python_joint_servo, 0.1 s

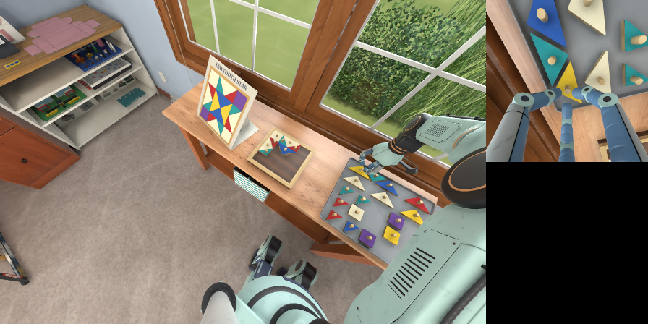R joints 0 44 73 0 53 -133, 586 -3 56, -1 0 -100, -68 73 0, 20, tips 0 -18 146, 16 9 146, -16 9 146. Torso joints 150. Base. Camera 33 247 689, 35 27 -90, 60 -80 0
arm.servo_j([0.003, 0.763, 1.266, -0.005, 0.924, -2.323])
arm.gripper.move(0.020)
arm.move_thumb(0.000, -0.018, 0.146)
arm.move_index(0.016, 0.009, 0.146)
arm.move_middle(-0.016, 0.009, 0.146)
torso.move(0.150)
base.move(0.000, 0.000, 0.000)

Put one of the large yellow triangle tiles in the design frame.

arm.servo_j([0.001, 0.769, 1.268, -0.009, 0.912, -2.319])
arm.move_index(0.015, 0.008, 0.146)
arm.move_middle(-0.015, 0.009, 0.146)
